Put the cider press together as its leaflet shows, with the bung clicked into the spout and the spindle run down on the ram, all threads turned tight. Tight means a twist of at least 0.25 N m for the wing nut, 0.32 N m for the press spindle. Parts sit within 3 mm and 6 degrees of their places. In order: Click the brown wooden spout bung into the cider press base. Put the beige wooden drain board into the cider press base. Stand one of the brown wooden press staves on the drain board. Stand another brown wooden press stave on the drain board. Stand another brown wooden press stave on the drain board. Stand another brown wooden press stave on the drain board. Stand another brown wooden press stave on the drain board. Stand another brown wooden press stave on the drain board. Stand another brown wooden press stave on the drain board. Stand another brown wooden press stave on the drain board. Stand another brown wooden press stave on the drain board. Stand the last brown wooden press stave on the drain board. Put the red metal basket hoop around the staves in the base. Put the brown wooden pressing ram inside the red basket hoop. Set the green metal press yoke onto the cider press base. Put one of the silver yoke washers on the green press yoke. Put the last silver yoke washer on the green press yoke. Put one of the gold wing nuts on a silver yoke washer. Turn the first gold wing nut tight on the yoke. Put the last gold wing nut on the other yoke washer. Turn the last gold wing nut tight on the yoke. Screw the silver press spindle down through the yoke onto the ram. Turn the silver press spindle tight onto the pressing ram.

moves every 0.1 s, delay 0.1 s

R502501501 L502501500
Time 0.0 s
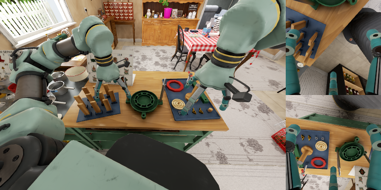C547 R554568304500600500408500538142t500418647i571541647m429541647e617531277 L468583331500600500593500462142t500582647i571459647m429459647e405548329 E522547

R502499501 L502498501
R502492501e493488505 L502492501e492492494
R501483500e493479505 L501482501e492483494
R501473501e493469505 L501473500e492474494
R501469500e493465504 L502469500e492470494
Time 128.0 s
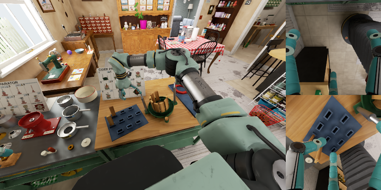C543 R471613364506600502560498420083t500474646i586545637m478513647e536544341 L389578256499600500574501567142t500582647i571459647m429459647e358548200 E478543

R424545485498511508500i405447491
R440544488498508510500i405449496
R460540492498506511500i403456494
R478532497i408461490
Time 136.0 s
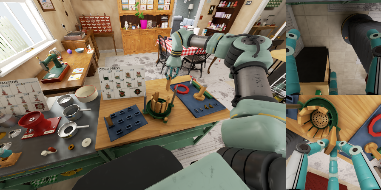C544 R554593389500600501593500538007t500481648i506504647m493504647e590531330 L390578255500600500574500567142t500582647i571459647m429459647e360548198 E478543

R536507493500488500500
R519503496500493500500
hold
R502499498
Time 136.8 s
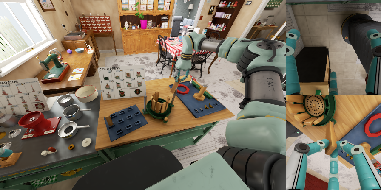C544 R566596387500600500586500551009t500481646i508506647m493506647e600533325 L390578255500600500574500567142t500582647i571459647m429459647e360548199 E478543

R489497499500498497500t500509497i500494499m500495499
R478497498500497494500t500510498i499492499m500492499
R465496497500495491500
R461496497499495491500
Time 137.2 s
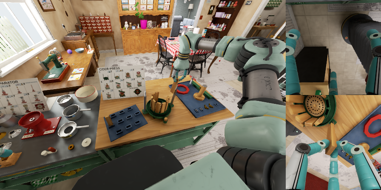C544 R562596387504600500585497553009t500482647i508505647m493505647e597533326 L390578255500600500574500567142t500582647i571459647m429459647e360548199 E478543

R465496497499495492500
R476497497500497494500
hold
hold
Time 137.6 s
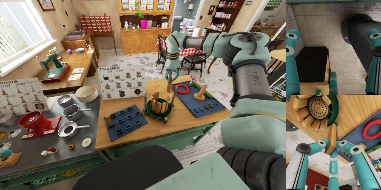C544 R551595387513599500582489557008t500482648i508505647m492505647e588529330 L390578255500600500574500567142t500582647i571459647m429459647e361548199 E478543

hold
R501499499
hold
hold
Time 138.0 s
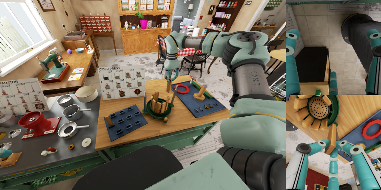C544 R551595387513599500581489557008t500482648i508505647m492505647e587529331 L390578255500600500574500567142t500582647i571459647m429459647e360548199 E478543

hold
R500499499
R500499499
hold
R500499499
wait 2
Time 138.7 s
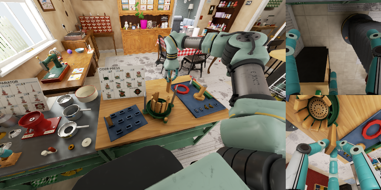C544 R550595387513599500581489557008t500482648i508505647m492505647e586529331 L390578255500600500574500567142t500582647i571459647m429459647e360548199 E478543

R501501499498500503500
R501505500497500506500
R502518500496500508500
R502532500496500508500
R502546500
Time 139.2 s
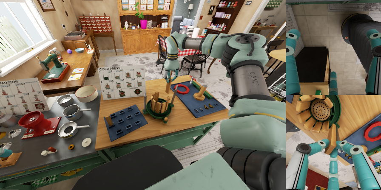C544 R550597387509600498582494557008t500482648i508505647m492505647e587531331 L390578255500600500574500567142t500582647i571459647m429459647e360548199 E478543

R501554499
R500556499
R500554499
R501542499
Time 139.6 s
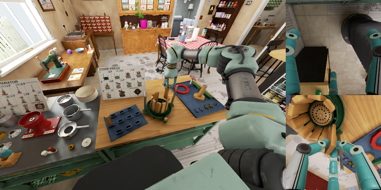C544 R550614387504600495582499557008t500482648i508505647m492505647e588541333 L390578255500600500574500567142t500582647i571459647m429459647e360548198 E478543

R501531499
R500521498
R500518498
R500515499
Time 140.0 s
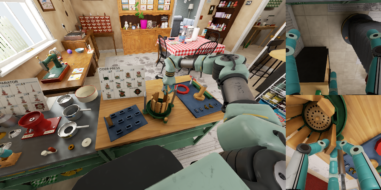C544 R550626387504600495582499557008t500482648i508505647m492505647e588548334 L390578255500600500574500567142t500582647i571459647m429459647e360548198 E478543

R501513499
R501508499
hold
hold
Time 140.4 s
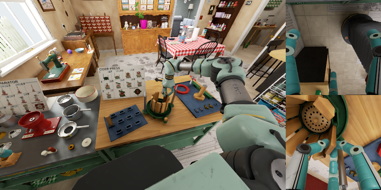C544 R550631387504600495582499557008t500481648i508505647m492505647e587551335 L390578255500600500574500567142t500582647i571459647m429459647e360548198 E478543

hold
Rt500501499i500499500m500499500
Rt500501500i499500500m501500500
R500495499t500499500i501501500m499501500
R498489500500499500500t500498500i503501500m497501500
R491477503500496501500t500496500i504501500m496501500
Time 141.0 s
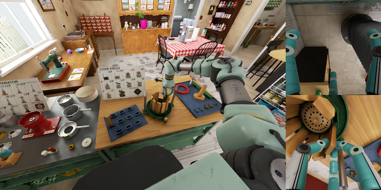C544 R550631387504600495582499557010t500480649i508506647m492506647e587551335 L390578255500600500574500567142t500582647i571459647m429459647e360548199 E478543

R481466507500492501500t500493499i510505500m490505500
R467456513500487501500t500492499i513507500m487507500
R455451518500482501500t500497499
R445448522500479501500t500501499
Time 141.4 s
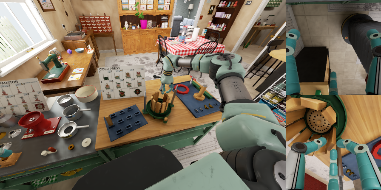C544 R545623389504600495578500563028t500473648i516510647m484510647e583546336 L390578255500600500574500567142t500582647i571459647m429459647e360548199 E478543

R440448522500476501500i503501499
R436454516500476502500m499500499
R433461506500475502500
R430474492501475502500
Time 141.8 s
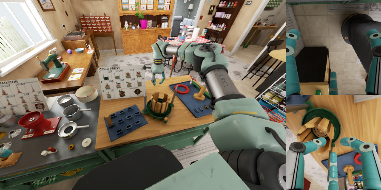C544 R526606397503600496559501581036t500474647i522513646m478513647e563539340 L390578255500600500574500567142t500582647i571459647m429459647e360548198 E478543

R427485479501475501500
R427495468501475501500
R428502462500475501500
R433510456500475502500
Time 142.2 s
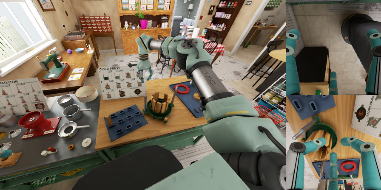C544 R502600393503600498534501594036t500474647i523513646m478513646e546535340 L390578255500600500574500567142t500582647i571459647m429459647e361548198 E478543

R438518451500475502500
R443525446500476502500
R446529442500476502500
R448531441500475502500
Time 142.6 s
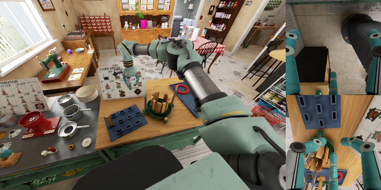C544 R480605378502600498505501600036t500474647i523513646m477513646e538536339 L390578255500600500574500567142t500582647i571459647m429459647e361548199 E478543

R449532440501475502500
R449532440501475501500
R450532441501476501500
R454531446500478501500
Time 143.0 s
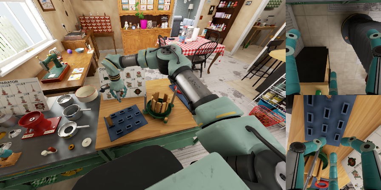C544 R462616359501600500477500597037t500474647i523513646m477513646e528541338 L390578255500600500574500567142t500582647i571459647m429459647e361548199 E478543

R461529455500481501500
R473523468500486501500
R485516480500492501500
R494509490500496501500
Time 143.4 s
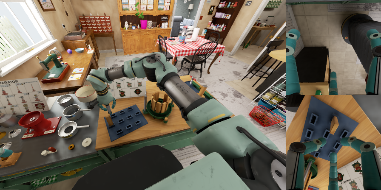C544 R448626343501600500455500589037t500474647i523513646m477513646e516547334 L390578255500600500574500567142t500582647i571459647m429459647e361548199 E478543

hold
hold
hold
hold
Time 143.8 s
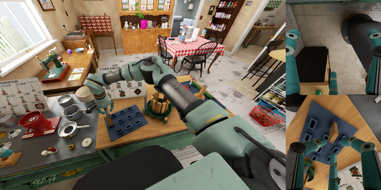C544 R446628341500600500452500588037t500474647i523513646m477513646e514549334 L390578255500600500574500567142t500582647i571459647m429459647e361548199 E478543

hold
hold
R503499500
hold
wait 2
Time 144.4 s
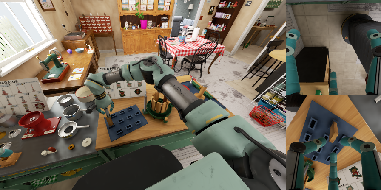C544 R446628341500600500452500588037t500474647i523513646m477513646e514549334 L390578255500600500574500567142t500582647i571459647m429459647e361548199 E478543

hold
R499497498
R497495497
R494495497
R494497497
R495500497
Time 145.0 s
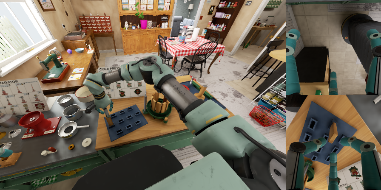C544 R445628340500600500452500588037t500474647i523513646m477513646e513548333 L390578255500600500574500567142t500582647i571459647m429459647e361548199 E478543

hold
R500501498
hold
hold
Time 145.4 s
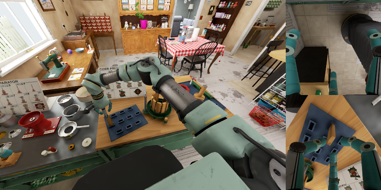C544 R444628340500600500452500588037t500474647i523513646m477513646e512549333 L390578255500600500574500567142t500582647i571459647m429459647e361548199 E478543

hold
R502504499
R502510500
R502518500
R502523500
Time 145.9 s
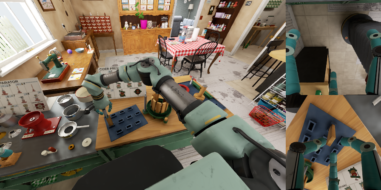C544 R444630340500600500452500588037t500474647i523513646m477513646e511550333 L390578255500600500574500567142t500582647i571459647m429459647e361548199 E478543

R502522500
R502517499
R502509499
hold
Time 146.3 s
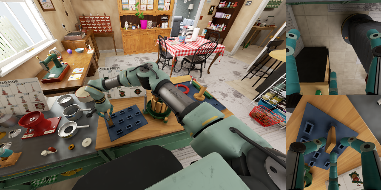C544 R444637340500600500452500588037t500474647i523513646m477513646e511555332 L390578255500600500574500567142t500582647i571459647m429459647e361548199 E478543

hold
hold
Rt500509500i494497501m506497501
hold
